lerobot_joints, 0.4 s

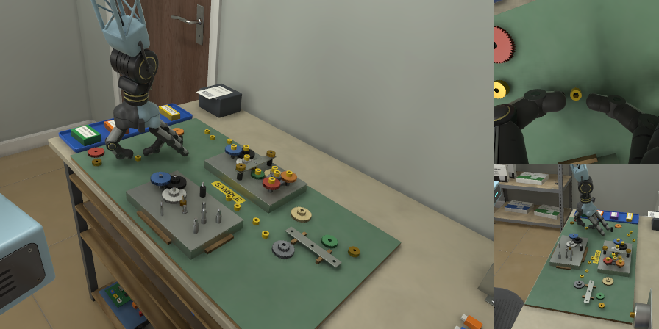R joints -29 51 -4 108 24 17 34, 637 294 28, 6 10 -99, 86 -51 0, 25, tips 0 -26 157, 30 124 157, 0 23 159, -30 124 157. Torso joints 555. Camera 47 -420 596, 72 44 -54, 57 -82 10
{"j1.pos": -28.7, "j2.pos": 50.8, "j3.pos": -4.2, "j4.pos": 108.0, "j5.pos": 24.4, "j6.pos": 17.2, "j7.pos": 33.7, "grip.pos": 16, "thumb_x.pos": 0.0, "thumb_y.pos": -25.7, "thumb_z.pos": 157.2, "index_x.pos": 30.3, "index_y.pos": 124.3, "index_z.pos": 157.2, "middle_x.pos": 0.0, "middle_y.pos": 22.7, "middle_z.pos": 159.2, "ring_x.pos": -30.3, "ring_y.pos": 124.4, "ring_z.pos": 157.1, "t1.pos": 554.8}

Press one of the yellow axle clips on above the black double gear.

{"j1.pos": -28.4, "j2.pos": 51.6, "j3.pos": -3.9, "j4.pos": 107.8, "j5.pos": 24.5, "j6.pos": 16.6, "j7.pos": 33.5, "grip.pos": 12, "thumb_x.pos": 0.0, "thumb_y.pos": -22.8, "thumb_z.pos": 157.6, "index_x.pos": 30.3, "index_y.pos": 125.4, "index_z.pos": 157.0, "middle_x.pos": 0.0, "middle_y.pos": 18.4, "middle_z.pos": 160.0, "ring_x.pos": -30.3, "ring_y.pos": 124.6, "ring_z.pos": 156.4, "t1.pos": 554.8}
